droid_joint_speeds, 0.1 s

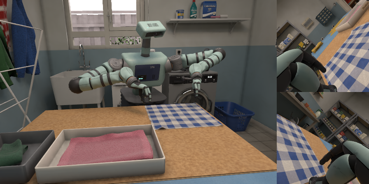R joints 58 67 -38 139 53 -77 81, 516 -126 893, 38 18 -91, 82 39 42, 19, tips 13 17 104, 13 61 105, 5 37 62. L joints 95 89 -86 141 34 -53 101, 514 164 893, 38 -18 -91, -82 38 -42, 19, tips 13 -17 105, 13 -62 105, 5 -36 62. Torso joints 129. Base. Camera 1312 -383 1161, -93 25 -25, 26 96 -2

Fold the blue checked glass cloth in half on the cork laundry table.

[0.04, -0.02, -0.01, 0.05, 0.02, -0.10, 0.06, 0.77, 0.000, 0.000, 0.000, 0.000, 0.000, 0.000, 0.000, 0.000, 0.000, -0.02, 0.07, 0.01, 0.05, -0.04, 0.03, 0.01, 0.76, 0.000, 0.000, 0.000, 0.000, 0.000, 0.000, 0.000, 0.000, 0.000, 0.000, -0.025, 0.030, -0.05]
